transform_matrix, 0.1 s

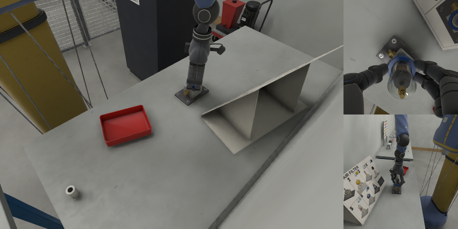R 660 198 75, 0 0 -100, 36 -93 0, 49, tips 0 -36 176, 15 35 178, -15 36 178. Camera 854 -369 590, -28 56 -78, 87 49 4
matrix: 0.934 0.356 -0.004 0.660 0.356 -0.934 -0.001 0.198 -0.004 -0.001 -1.000 0.075; gripper: 0.049; thumb: 0.000 -0.036 0.176; index: 0.015 0.035 0.178; middle: -0.015 0.036 0.178

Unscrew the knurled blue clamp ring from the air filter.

matrix: 0.664 0.747 -0.005 0.659 0.747 -0.664 -0.002 0.198 -0.004 -0.002 -1.000 0.075; gripper: 0.034; thumb: 0.000 -0.015 0.170; index: 0.015 0.019 0.174; middle: -0.015 0.019 0.174
